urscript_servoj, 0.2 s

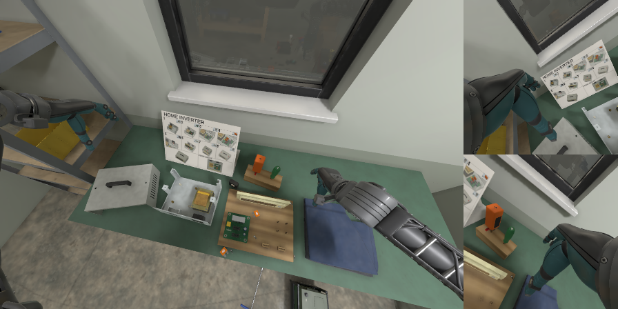R joints 43 67 -52 132 42 -77 60, 468 -239 292, 0 0 -100, 100 1 0, 72, tips 15 -12 123, 15 105 124, 6 44 74, -10 40 66. L joints 4 66 28 120 70 -94 17, 446 458 462, 0 0 -100, -100 0 0, 96, tips 15 12 123, 21 -106 124, 4 -106 125, -13 -107 122. Torso joints 478. Base. Head 11 59. Camera 227 13 827, 51 10 -86, 20 -98 0
servoj([0.7586, 1.1694, -0.9093, 2.3081, 0.7347, -1.3477, 1.0458]) # right
rq_move(64) # right
set_thumb([0.015, -0.012, 0.123]) # right
set_index([0.015, 0.105, 0.124]) # right
set_middle([0.006, 0.044, 0.074]) # right
set_ring([-0.010, 0.040, 0.066]) # right
servoj([0.0742, 1.1599, 0.4925, 2.0999, 1.2161, -1.6436, 0.3048]) # left
rq_move(0) # left
set_thumb([0.015, 0.012, 0.123]) # left
set_index([0.021, -0.106, 0.124]) # left
set_middle([0.004, -0.106, 0.125]) # left
set_ring([-0.013, -0.107, 0.122]) # left
set_torso([0.478])
set_base([0.000, 0.000, 0.0000])
set_head([0.1994, 1.0277])

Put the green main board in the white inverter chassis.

servoj([0.7578, 1.1629, -0.9120, 2.3087, 0.7285, -1.3520, 1.0494]) # right
rq_move(68) # right
set_thumb([0.015, -0.011, 0.124]) # right
set_index([0.015, 0.103, 0.125]) # right
set_head([0.2004, 1.0279])
